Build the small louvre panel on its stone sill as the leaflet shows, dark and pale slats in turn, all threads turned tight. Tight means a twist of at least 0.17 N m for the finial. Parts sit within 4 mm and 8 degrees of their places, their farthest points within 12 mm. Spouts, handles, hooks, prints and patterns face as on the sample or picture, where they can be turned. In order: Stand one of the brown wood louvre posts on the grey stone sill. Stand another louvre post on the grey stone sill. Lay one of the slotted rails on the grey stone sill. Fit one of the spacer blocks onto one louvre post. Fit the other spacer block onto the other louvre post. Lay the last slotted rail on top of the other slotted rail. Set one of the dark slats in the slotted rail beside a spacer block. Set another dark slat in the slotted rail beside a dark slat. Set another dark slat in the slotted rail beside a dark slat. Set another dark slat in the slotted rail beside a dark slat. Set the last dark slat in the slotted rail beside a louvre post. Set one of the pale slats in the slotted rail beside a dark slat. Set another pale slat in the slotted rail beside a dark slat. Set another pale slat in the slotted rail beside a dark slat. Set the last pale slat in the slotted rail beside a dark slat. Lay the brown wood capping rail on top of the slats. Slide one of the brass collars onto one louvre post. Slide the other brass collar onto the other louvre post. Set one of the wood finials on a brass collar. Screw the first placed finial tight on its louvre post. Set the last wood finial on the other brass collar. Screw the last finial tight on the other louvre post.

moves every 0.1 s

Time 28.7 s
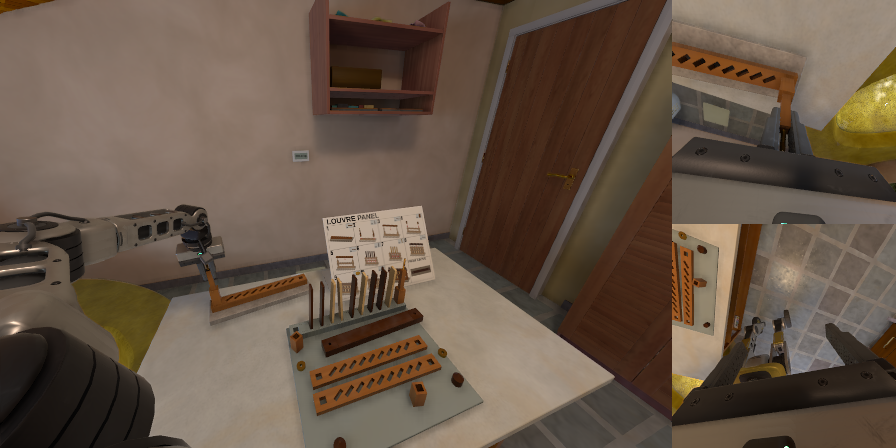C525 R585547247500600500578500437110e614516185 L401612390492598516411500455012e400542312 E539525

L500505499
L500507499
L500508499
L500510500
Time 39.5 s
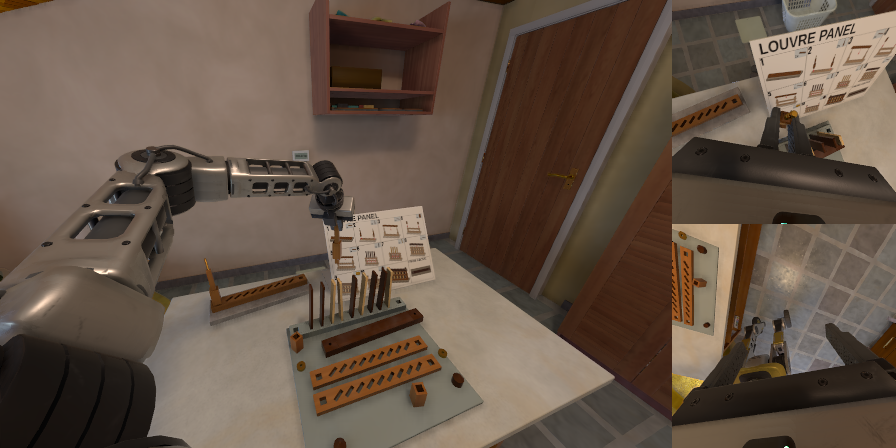C525 R585548247500600500578500437110e614517185 L499576403512582556598500480012e432523332 E539525

L466508518500481500500
L466508519500481500500
L466510520500482500500
L467512520500482500500
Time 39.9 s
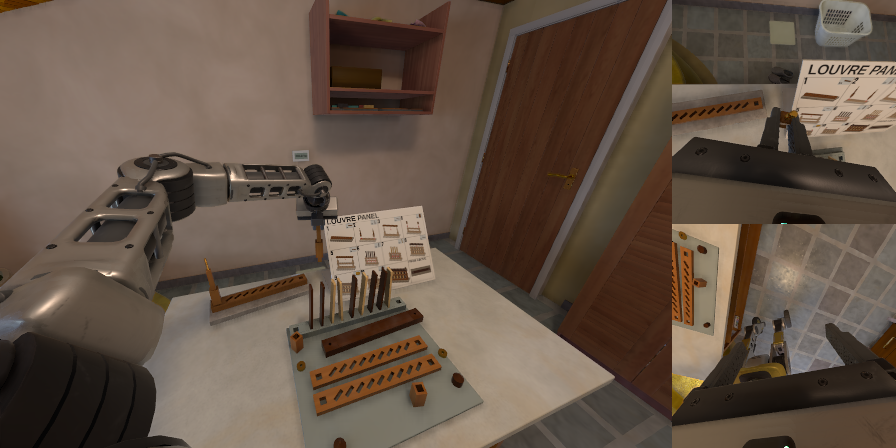C525 R585547247500600500578500437110e614516185 L482580412494582557599500510012e432526333 E539525

L467516520500482500500
L468523520500482500500
L470530518500483500500
L477536514501487500500
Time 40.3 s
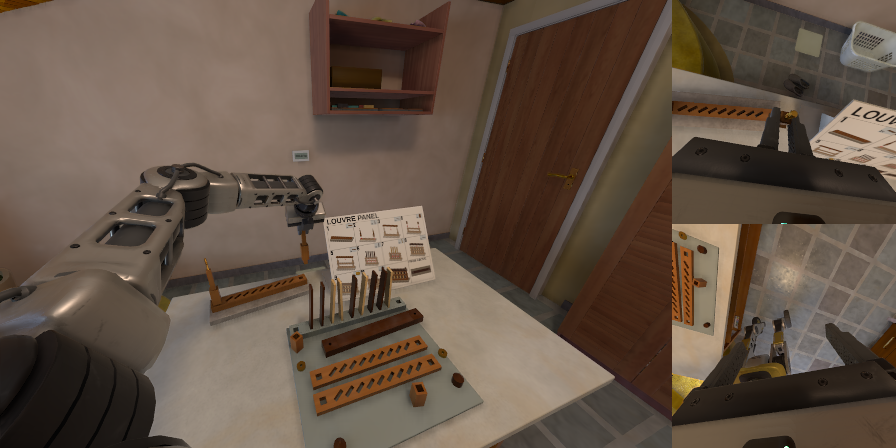C525 R585547247500600500578500437110e614516185 L468589420480582553593500536012e436530335 E539525

L485537509501491500500
L492529504500495500500
L497518501
L500508500
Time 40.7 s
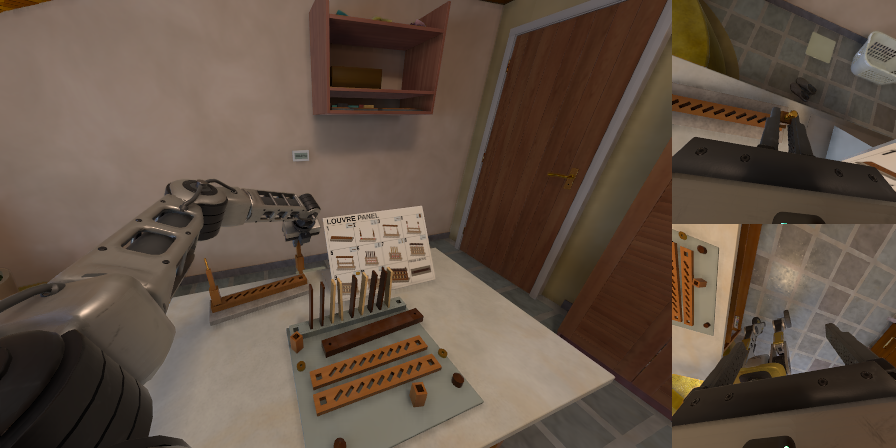C525 R585547247500600500578500437110e614516185 L464602422475582551590500544012e440536336 E539525

hold
L500500500
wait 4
L500501500
L500503500
